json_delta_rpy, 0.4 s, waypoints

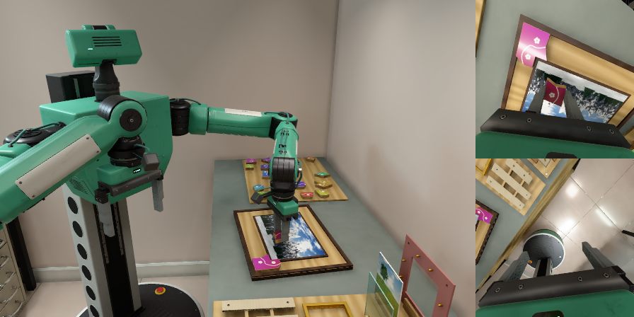R 448 -225 293, 0 -1 -100, 0 -100 1, 110. L 551 199 70, -1 1 -100, -84 54 1, 38. Base. Camera 981 -581 638, -57 75 -35, 80 60 -1

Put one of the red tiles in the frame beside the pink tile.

{"right": {"position": {"x": 0.2, "y": -0.6, "z": -0.3}, "rotation": {"roll": 0.1, "pitch": 0.0, "yaw": 0.0}}, "left": {"position": {"x": 54.6, "y": -58.7, "z": -14.4}, "rotation": {"roll": -0.3, "pitch": -0.4, "yaw": -10.9}, "grip": 0.26}, "base": {"forward": 0.0, "left": -0.2, "turn_left": 0.0}}
